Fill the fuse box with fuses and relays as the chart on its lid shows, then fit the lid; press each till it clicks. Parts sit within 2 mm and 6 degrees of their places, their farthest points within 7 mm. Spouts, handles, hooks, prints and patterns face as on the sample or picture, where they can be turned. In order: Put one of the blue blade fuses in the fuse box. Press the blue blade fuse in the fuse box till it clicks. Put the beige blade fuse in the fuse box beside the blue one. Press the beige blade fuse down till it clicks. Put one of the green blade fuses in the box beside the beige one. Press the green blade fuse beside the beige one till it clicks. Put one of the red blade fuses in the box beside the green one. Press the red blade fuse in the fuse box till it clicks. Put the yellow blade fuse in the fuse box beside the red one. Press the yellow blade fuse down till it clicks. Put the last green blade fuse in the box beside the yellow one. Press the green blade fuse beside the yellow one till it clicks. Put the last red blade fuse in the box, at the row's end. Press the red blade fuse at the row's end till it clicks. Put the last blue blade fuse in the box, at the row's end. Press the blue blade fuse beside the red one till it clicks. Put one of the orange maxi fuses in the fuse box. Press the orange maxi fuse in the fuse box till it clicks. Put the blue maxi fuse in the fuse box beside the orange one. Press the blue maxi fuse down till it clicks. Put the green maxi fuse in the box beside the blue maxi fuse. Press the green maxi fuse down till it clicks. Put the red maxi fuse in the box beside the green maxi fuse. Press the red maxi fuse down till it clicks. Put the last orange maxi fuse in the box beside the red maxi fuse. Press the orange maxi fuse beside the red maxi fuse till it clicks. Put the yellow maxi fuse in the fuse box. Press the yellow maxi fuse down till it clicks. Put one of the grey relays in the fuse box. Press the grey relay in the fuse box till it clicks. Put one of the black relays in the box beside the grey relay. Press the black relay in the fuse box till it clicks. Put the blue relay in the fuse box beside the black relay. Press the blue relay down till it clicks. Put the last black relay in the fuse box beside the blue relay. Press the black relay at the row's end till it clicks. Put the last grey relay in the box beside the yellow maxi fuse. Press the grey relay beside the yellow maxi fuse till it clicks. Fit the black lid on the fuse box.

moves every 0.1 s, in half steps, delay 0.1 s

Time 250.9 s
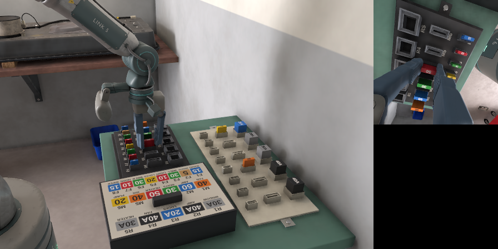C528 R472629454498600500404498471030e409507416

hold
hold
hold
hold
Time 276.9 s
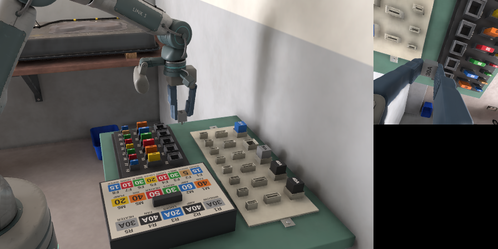C528 R492620482502600501404502472029e423516430

R423506517
R451506510
R477504506
hold
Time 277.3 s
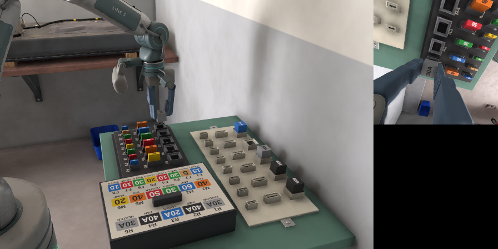C528 R478622486501600501404501472029e415512429

R496498498502498501500
hold
hold
R498504499
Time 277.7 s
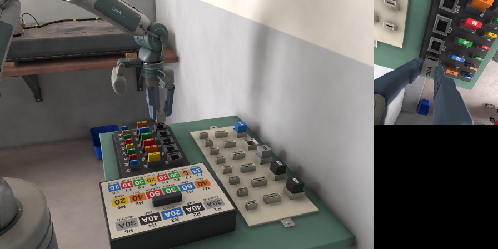C528 R478622486501600501404501471029e415512429

R498512499
R498520499
R498524499
R499526497500500500500
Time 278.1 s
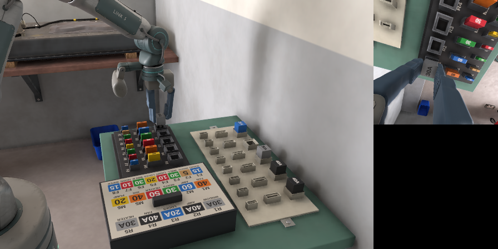C528 R478625486501600501404501471029e415513430

R496528498499500502500
R496532498498500504500
R496540498497500505500
R496534498499500506500
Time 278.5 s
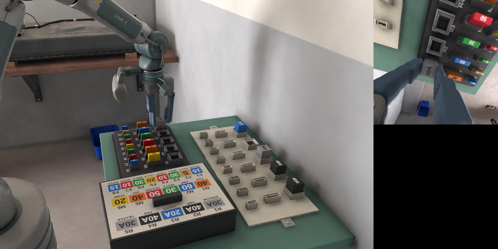C528 R478628486501600501404501471029e417514431

R496532498
hold
hold
R496512498497500501500
R499500497498500499510
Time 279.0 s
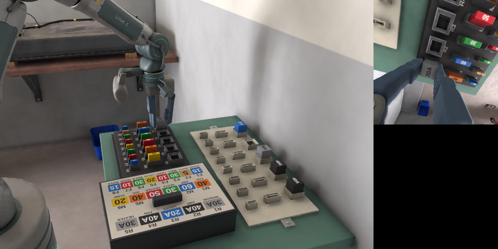C528 R478629486500600502404500471029e418514432

R499498497499500497508
hold
hold
R498496499
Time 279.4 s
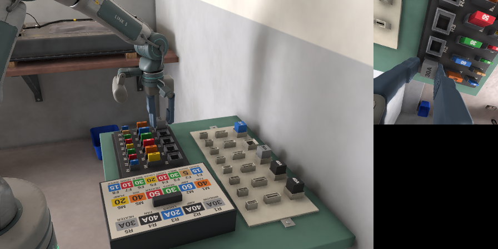C528 R478629486501600501404501471037e417514431

R498496499500500500500
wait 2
R497454496
R499416497
R515426501
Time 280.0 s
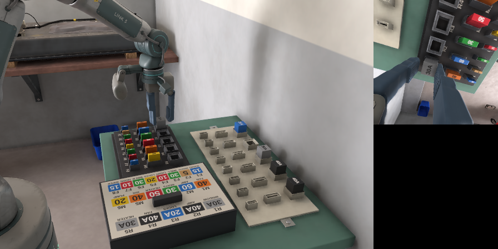C528 R478624486501600501404501471037e416513430

R533474506
R530520507
R512538502
R499536497
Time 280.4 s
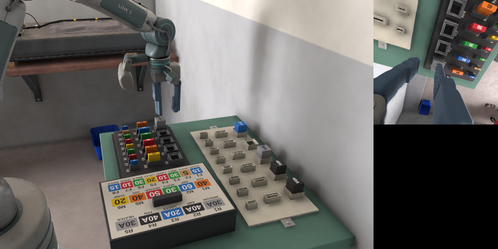C528 R483620487500600501404501471037e417513430

R497526496
R499524497
R499532497
R499534497
